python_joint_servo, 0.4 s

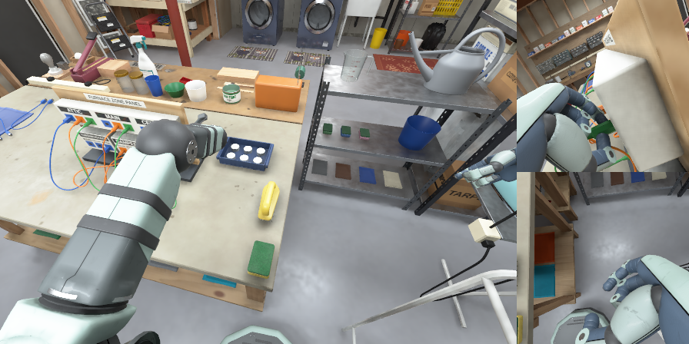R joints 160 24 -28 91 -35 -60 52, 462 -334 349, -19 79 -58, 59 -38 -72, 20, tips 14 17 90, 14 62 91, 5 37 63, -8 34 55. L joints 107 -2 -1 60 62 -8 69, 643 423 196, 42 42 -80, 10 -90 -42, 0, tips 9 -31 88, 16 -47 92, 6 -37 52, -9 -36 47. Torso joints 828. Base. Head 10 49. Camera 124 12 679, 65 11 -75, 17 -99 0
right.servo_j([2.791, 0.411, -0.489, 1.581, -0.607, -1.043, 0.902])
right.gripper.move(0.020)
right.move_thumb(0.014, 0.017, 0.090)
right.move_index(0.014, 0.062, 0.091)
right.move_middle(0.005, 0.037, 0.063)
right.move_ring(-0.008, 0.034, 0.055)
left.servo_j([1.875, -0.038, -0.020, 1.052, 1.080, -0.141, 1.210])
left.gripper.move(0.000)
left.move_thumb(0.009, -0.031, 0.088)
left.move_index(0.016, -0.047, 0.092)
left.move_middle(0.006, -0.037, 0.052)
left.move_ring(-0.009, -0.036, 0.047)
torso.move(0.828)
base.move(0.000, 0.000, 0.000)
head.move(0.168, 0.851)

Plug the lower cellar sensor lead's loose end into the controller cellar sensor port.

right.servo_j([2.781, 0.415, -0.482, 1.569, -0.605, -1.047, 0.906])
left.servo_j([1.823, -0.062, -0.050, 0.926, 1.085, -0.234, 1.130])
left.move_thumb(0.018, -0.051, 0.076)
left.move_index(0.021, -0.024, 0.073)
base.move(0.000, 0.000, 0.001)
